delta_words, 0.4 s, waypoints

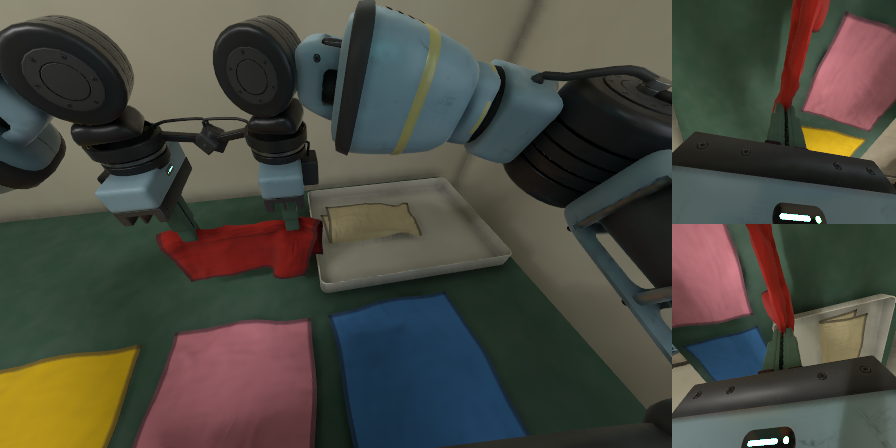R -71 255 263, -2 100 3, -17 -3 99, 2. L -224 254 238, 0 100 3, 18 3 -98, 2. Base. Head -5 45. Camera 441, 0 71 71, 100 0 0

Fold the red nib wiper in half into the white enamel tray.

R left 28 down 11 near 17 tipnear 2 close 2 L left 28 down 11 near 18 tipnear 1 close 2
